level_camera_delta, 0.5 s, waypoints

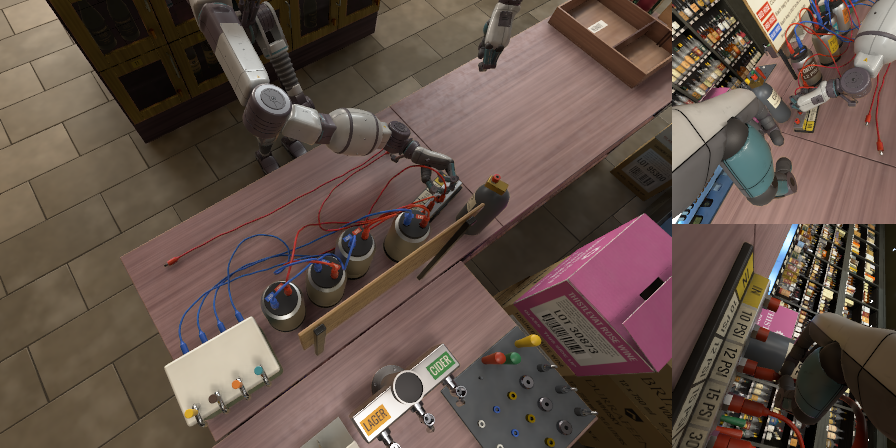R 407 1075 593, 23 16 -96, 97 -12 21, 0, tips 24 47 133, 28 66 136, 9 56 79. L 495 862 943, 0 100 0, 11 0 99, 11, tips 24 -36 133, 26 -80 135, 9 -55 93. Base. Camera 1184, 4 91 40, 100 -4 0

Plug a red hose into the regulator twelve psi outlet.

R500483500500500500501t501509495i502490494m500500501 L500500500500500500499t500500500i500500500m499500499
